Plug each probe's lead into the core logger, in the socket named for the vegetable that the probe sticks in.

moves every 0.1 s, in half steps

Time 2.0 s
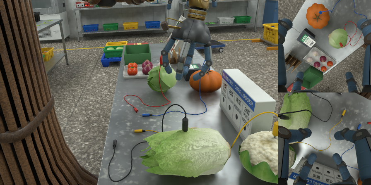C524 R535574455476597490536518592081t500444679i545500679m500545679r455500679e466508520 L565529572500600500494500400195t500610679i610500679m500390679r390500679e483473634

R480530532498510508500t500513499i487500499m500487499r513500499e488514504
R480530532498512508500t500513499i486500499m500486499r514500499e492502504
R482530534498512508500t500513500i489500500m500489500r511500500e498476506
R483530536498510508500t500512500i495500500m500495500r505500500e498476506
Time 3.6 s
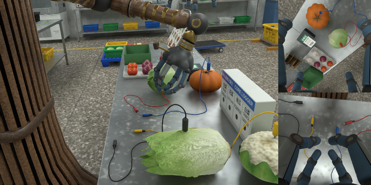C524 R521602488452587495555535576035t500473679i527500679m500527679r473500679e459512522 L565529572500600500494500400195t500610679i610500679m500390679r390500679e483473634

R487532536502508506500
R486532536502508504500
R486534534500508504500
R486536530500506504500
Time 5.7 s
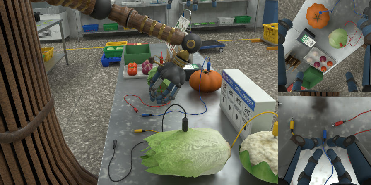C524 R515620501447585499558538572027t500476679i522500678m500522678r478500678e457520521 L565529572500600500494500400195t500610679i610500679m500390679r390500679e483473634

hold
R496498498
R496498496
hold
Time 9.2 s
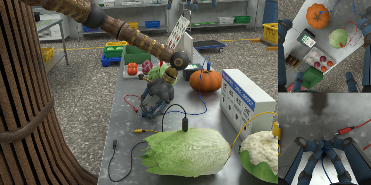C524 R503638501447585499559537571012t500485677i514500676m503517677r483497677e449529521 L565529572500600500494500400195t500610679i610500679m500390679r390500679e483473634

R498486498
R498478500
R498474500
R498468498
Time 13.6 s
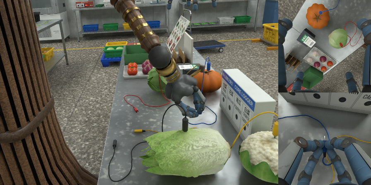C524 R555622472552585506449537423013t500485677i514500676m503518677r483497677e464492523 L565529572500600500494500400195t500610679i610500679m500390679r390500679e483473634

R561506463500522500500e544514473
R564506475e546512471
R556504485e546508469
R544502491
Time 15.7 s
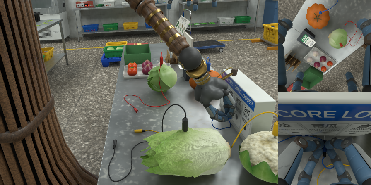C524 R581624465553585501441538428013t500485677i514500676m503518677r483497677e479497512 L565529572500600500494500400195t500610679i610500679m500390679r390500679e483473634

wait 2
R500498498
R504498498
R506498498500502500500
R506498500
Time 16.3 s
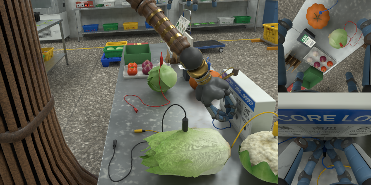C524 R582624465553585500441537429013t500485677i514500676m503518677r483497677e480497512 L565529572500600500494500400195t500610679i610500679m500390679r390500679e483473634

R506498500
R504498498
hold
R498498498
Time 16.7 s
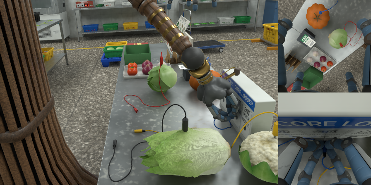C524 R584624465553585500440537429013t500485677i514500676m503518677r483497677e481497511 L565529572500600500494500400195t500610679i610500679m500390679r390500679e483473634

hold
hold
Rt500507496i490500494m497486492r514503492
Rt500517489i476500483m497472481r528503481
Rt500524482i466500472m497461469r539503469
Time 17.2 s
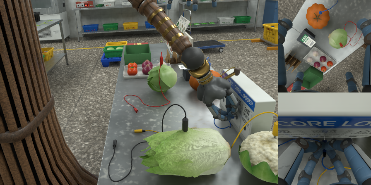C524 R584624465553585500440537429004t500490674i510501673m504514675r486496676e481497511 L565528572500600500494500400195t500610679i610500679m500390679r390500679e483473634

hold
Ri470499475
hold
R500500498
R502500498
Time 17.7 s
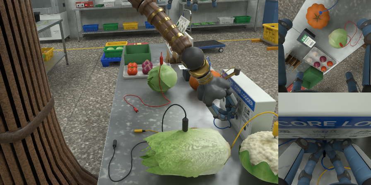C524 R584624465553585500440537429003t500491673i509501672m504513675r487495675e481497511 L565529572500600500494500400195t500610679i610500679m500390679r390500679e483473634

R506502498
R508502498
R508500498
hold
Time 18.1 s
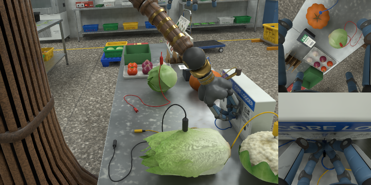C524 R585624465553585500440537429003t500491673i509501672m503513675r487496675e482497510 L565528572500600500494500400195t500610679i610500679m500390679r390500679e483473634

hold
R502500500
hold
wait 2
R504498500500500498500t500516488i474499480m497469475r532504475
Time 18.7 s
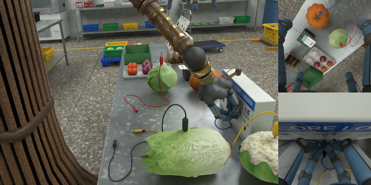C524 R585624465553585500440537429003t500491673i509501672m503513675r487496675e482497510 L565528572500600500494500400195t500610679i610500679m500390679r390500679e483473634

R504496500500500492500t500503496i491499493m497486489r515504489
R500498498502500480500t500486504i512499504m497507501r493504501
R496500498502500468500t500481506i520499507m497515504r485504504
R494502498499500462500m496516505r483505505
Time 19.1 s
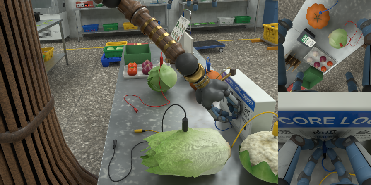C524 R585624465566575500447547429027t500476677i521500676m501522677r478499677e473508515 L566529572500600500494500400195t500610679i610500679m500390679r390500679e483473634

R490504498499500460500m497515504r485504504
R490504498501500458500t500496501m499505501r495501501
R490508498501498460500t500497501m501500500r500499500e400634487
R490512496499500462500t500499500r503499499e406626473
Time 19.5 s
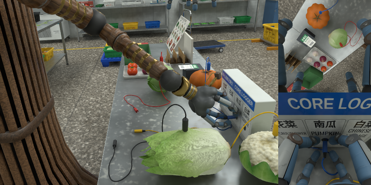C524 R584625465584554501462560429040t500471679i528500679m500530679r470500679e451535517 L565528572500600500494500400195t500610679i610500679m500390679r390500679e483473634

R492512496500500464500t500502500i499500500m500498500
R492512498500500468500t500506500i495500500m500495500r506500500
R490512498500500474500m500495500r505500500
R494508498502500484500t500505500i495500500m500494500r505500500
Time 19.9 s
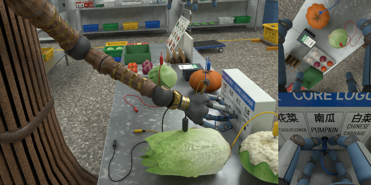C524 R583627465593536500475566429030t500476679i524500679m500526679r475500679e433559508 L565528572500600500494500400195t500610679i610500679m500390679r390500679e483473634

R498502498500500492500t500506500i495500500m500494500r506500500
Rt500506500i495500500m500494500r505500500
R500498500t500506500i495500500m500494500r505500500
Rt500506500i495500500m500494500r506500500
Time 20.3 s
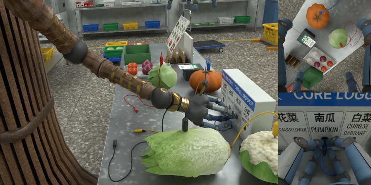C524 R584627465594534500476566429016t500483679i519500679m500519680r480500679e430562506 L566529572500600500494500400195t500610679i610500679m500390679r390500679e483473634

Rt500506500i495500500m500494500r506500500
Rt500500499i494500499m500494499r506500499
Rt500499499i499500499m500498499r506500499
Rt500507497i493500497m500492496r506500497
Rt500520490i476500485m500475484r524500485
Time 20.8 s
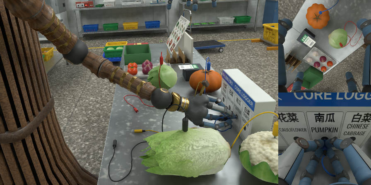C524 R584627465594534500476566429012t500485679i517500679m500516680r485500680e430563506 L565529572500600500494500400195t500610679i610500679m500390679r390500679e483473634

Rt500530480i461500470m500460469r538500469
Rt500534475i455500462m500454461r544500462
hold
Rr542500463
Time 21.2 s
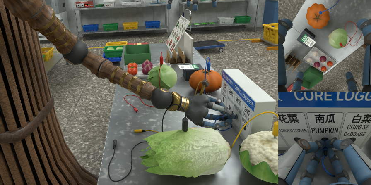C524 R584627465594534500476566429007t500488679i514500678m501515679r488500678e430563506 L565529572500600500494500400195t500610679i610500679m500390679r390500679e483473634

R500502498
R504502498
R510500498
R516502498
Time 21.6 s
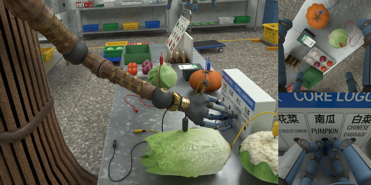C524 R584627465594534500477566429007t500488678i514501678m501515679r488501678e431563505 L565528572500600500494500400195t500610679i610500679m500390679r390500679e483473634

R522502498
R526502496
R526502496
R530502496
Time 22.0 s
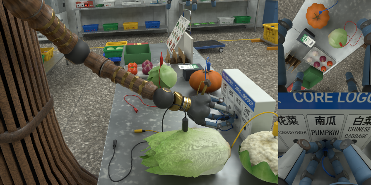C524 R586627466594534500476566429007t500489678i514501678m500515679r487501678e433563505 L564528572500600500494500400195t500610679i610500679m500390679r390500679e483473634

R530502496
R528502496
R518502496
R508502496
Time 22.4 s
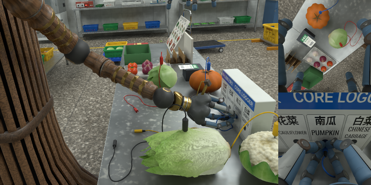C524 R586627466594534500476566429007t500489678i514501678m500515679r487501678e433562505 L565528572500600500494500400195t500610679i610500679m500390679r390500679e484473634

R500502496
R496502496
R496502496
Ri457499464m500455462r542499464
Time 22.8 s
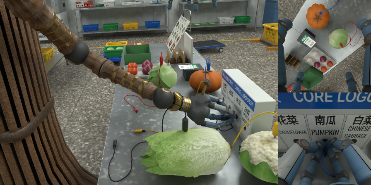C524 R585627466594534500477566429007t500488678i514501678m500515679r487501678e431563505 L566529572500600500494500400195t500610679i610500679m500390679r390500679e484473634

R500502496t500524482i466499473m500464471r533499473
Rt500503494i490499490m500488489r509500490
Rt500483501i513499500m500512499r486500500
Rt500481501i518500502m500518501r481500502
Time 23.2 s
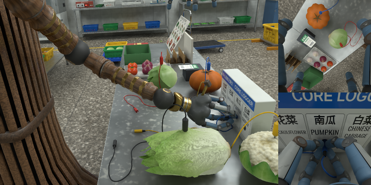C524 R586627465594534500476566429019t500479677i519500676m500518676r482500676e432563505 L566529572500600500494500400195t500610679i610500679m500390679r390500679e483473634

R492498498t500480502i519501503m500520502r479500503
Rt500492501i510500502m500511502r489500502
R494498498t500499501i503500501m500503501r497500501
R494500496t500502500i499500500
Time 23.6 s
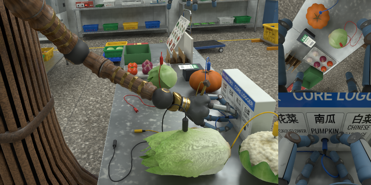C524 R585627465594534500476566429046t500467679i533500679m500533679r467500679e431563505 L565528572500600500494500400195t500610679i610500679m500390679r390500679e483473634

R494498498
R492498498r501500500
hold
hold
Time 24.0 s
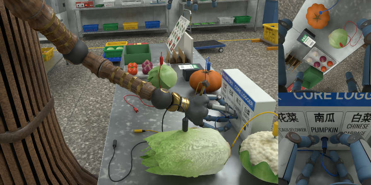C524 R584627465594534500476566429045t500468679i532500679m500532679r468500679e430563506 L565529572500600500494500400195t500610679i610500679m500390679r390500679e483473634

hold
R492490498
R482480498
R472462500500498500500
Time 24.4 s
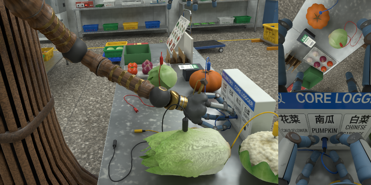C524 R581625465594534501476566429045t500468679i532500679m500532679r468500679e429561507 L566529572500600500494500400195t500610679i610500679m500390679r390500679e483473634

R464446503502494500500
R458434515500482504500
R456432527498466506500t500502500i497500500m500497500r503500500
R458440533498456508500t500505500i495500500m500495500r505500500
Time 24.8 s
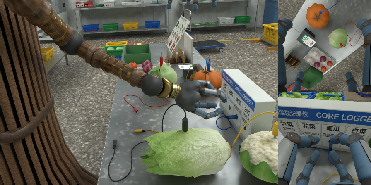C524 R572611470591537517487565425042t500469679i531500679m500531679r469500679e425554513 L565529572500600500494500400195t500610679i610500679m500390679r390500679e483473634

R460452535498452510500i495500500m500495500r506500500
R460462535498448510500t500505500i495500500m500495500r505500500
R458468533498446510500t500504498i494500497m500493497r507500497
R458474531496446510500t500512494i482500491m500482491r518500491
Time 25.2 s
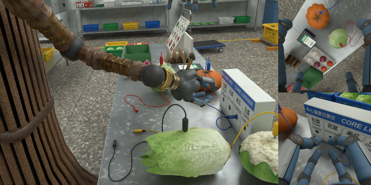C524 R563603479575545548511563423028t500476677i524500677m500523677r477500678e426560509 L565529572500600500494500400195t500610679i610500679m500390679r390500679e483473634

R456478529494446508500t500502499i496500498m500496498r504500498
R454480525494446508500t500505498i491500496m500491496r509500496
R454482521494446508500t500509496i488500493m500487493r513500493
R452486517492446506500t500495503i508500504m500508504r491500504
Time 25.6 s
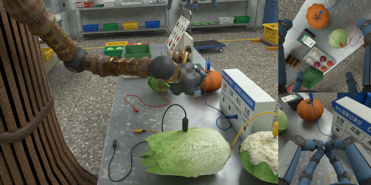C524 R553599486549552569537560429007t500485673i511499671m500511672r490499672e432569498 L565528572500600500494500400195t500610679i610500679m500390679r390500679e483473634

R452488513492446506500i512500507
R460492509494456504500
R468496504496466502500
R474494502496470502500e521528450
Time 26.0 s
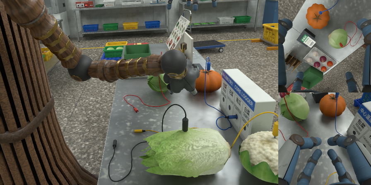C524 R544598488526557578555557439030t500475679i524500679m500524678r476500678e438575489 L565529572500600500494500400195t500610679i610500679m500390679r390500679e483473634

R478494500496472502500e509552414
R478496496496476500500i501500500e498564390
R478498494498478500500e498558386
R478500498498478500500e505544396
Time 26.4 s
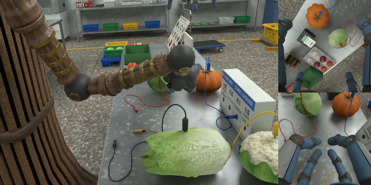C524 R539597488511561578565555448030t500475679i525500679m500524678r475500678e438588467 L565528572500600500494500400195t500610679i610500679m500390679r390500679e483473634

R480498498498478500500e511532406
R480498498498480500500e513522416
R484498498500484500500e511514436
R488500496500488500500e511508452
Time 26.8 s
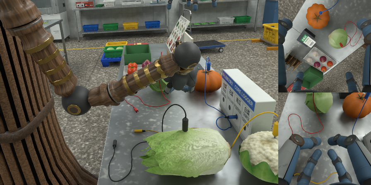C524 R535597488500564577571554456030t500475679i525500679m500524678r475500678e440593449 L565529572500600500494500400195t500610679i610500679m500390679r390500679e483473634

R488500496500490500500e509506460
R488498496500490500500e511504462
R490496496500490498500e514502464
R488500496500488500500e514502466
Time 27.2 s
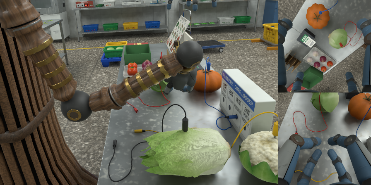C524 R533597488494565576575553461030t500475679i525500679m500524678r475500678e442594440 L565529572500600500494500400195t500610679i610500679m500390679r390500679e483473634

R488500496500488500500e516500466
R490498496498490500500e516500468
R488498496498490500500e516498468
R488498498498488500500e516498468
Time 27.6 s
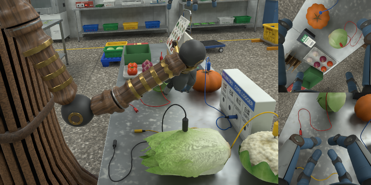C524 R530598488487566574578553466030t500475679i525500679m500524678r475500678e444595433 L565528572500600500494500400195t500610679i610500679m500390679r390500679e483473634

R490498496498488498500e518496468
R488500494500488498500e516496468
R488500496500488500500e518494468
R490500496498488500500e520494468
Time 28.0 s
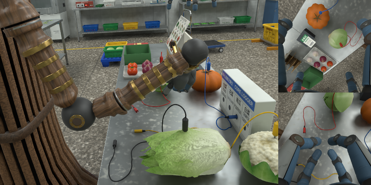C524 R528598487481567572581552473030t500475679i525500679m500524678r475500678e447594425 L565528572500600500494500400195t500610679i610500679m500390679r390500679e483473634

R490500494498488500500e520492468
R488500494498488500500e518492472
R488498496498488498500e518492472
R488498494498488498500e522492470
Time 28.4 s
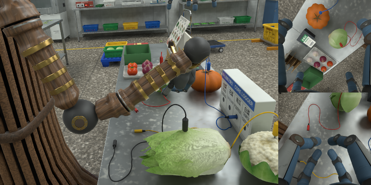C524 R526598486475569568584551480030t500475679i525500679m500524678r475500678e450593419 L565529572500600500494500400195t500610679i610500679m500390679r390500679e483473634

R484500490496480498500e529486458
R480502488496474498500e537478445
R480504486496472498500e541474443
R478506484494464498500e549468439
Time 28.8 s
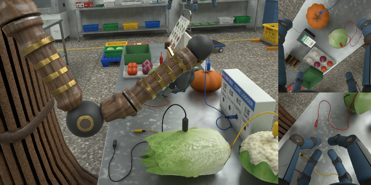C524 R522599484464571560587549495030t500475679i525500679m500524678r475500678e456589408 L565529572500600500494500400195t500610679i610500679m500390679r390500679e483473634

R472508480492456496500e561456431
R472510474492450492500e565448429
R474514472492448492500e565442437
R476516472494448492500e565442449
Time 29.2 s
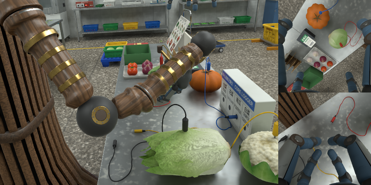C524 R515603478449577538586545525030t500475679i525500679m500524678r475500678e468579394 L565528572500600500494500400195t500610679i610500679m500390679r390500679e483473635

R478518472494448492500e559444459
R482522472496448490500e560442467
R484526474496448490500e560436467
R484534474496450490500e558434469
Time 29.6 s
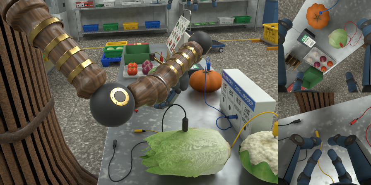C524 R511609471444582513573540555030t500475679i525500679m500524678r475500678e480567385 L565529572500600500494500400195t500610679i610500679m500390679r390500679e483473635

R486542476498456490500e552436473
R484546482500464492500e540446481
R482548488500478496500e526462488
R482542494500490498500e516476492
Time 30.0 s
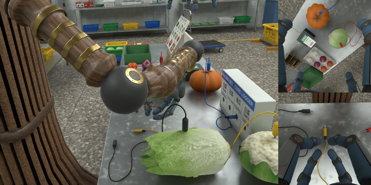C524 R508620468446584500560538571030t500475679i525500679m500524678r475500678e488556380 L565529572500600500494500400195t500610679i610500679m500390679r390500679e483473635

R486528496500496498500e510484494
R492514498e508490496
hold
hold
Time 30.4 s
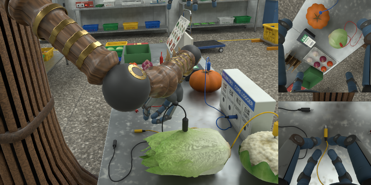C524 R507623468447585499559538571030t500475679i525500679m500524678r475500678e490553379 L565529572500600500494500400195t500610679i610500679m500390679r390500679e483473635

hold
hold
R482508500t500501500i498500500m500499500r501500500e504492496
R464520503502502500500t500504498i494500497m500495498r505500498e504486488
R450528501t500501500i499500500m499500500r501500500e492500486
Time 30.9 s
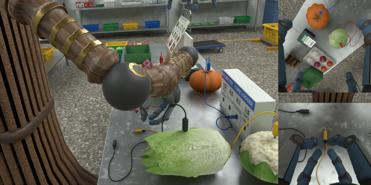C524 R503625468447585500560537571027t500476678i523500678m500523678r477500678e490552377 L565529572500600500494500400195t500610679i610500679m500390679r390500679e483473635

R444532501500502500500t500503499i496500498m500496498r504500498e478518490
R454536501t500503499i495500498m500495498r505500498e478524498
R472538500t500499500i501500500m500501500r499500500e484520502
R488532498t500501499i498500499m500498499r502500499e492512506
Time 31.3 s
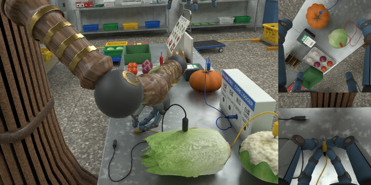C524 R494633468447585500561537570021t500479677i519500676m500519676r480500676e485556376 L565528572500600500494500400195t500610679i610500679m500390679r390500679e483473635

R494524500t500498501i503500502m500503502r497500502
R498516500t500502499i498500499m500498499r502500499
R498512498t500503499i496500499m500497499r504500499
Ri496500498m500496498
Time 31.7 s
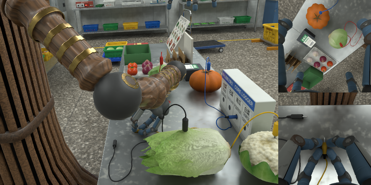C524 R494637469447585500560537570021t500479677i519500677m501520676r481499676e484557377 L565529572500600500494500400195t500610679i610500679m500390679r390500679e483473635

R498502498
hold
Rt500498502i503500503m498506503r494502503
R498502498t500500503i502500504
R500502498t500501502i500500503
Rt500499500i501500500m498504502r497502502
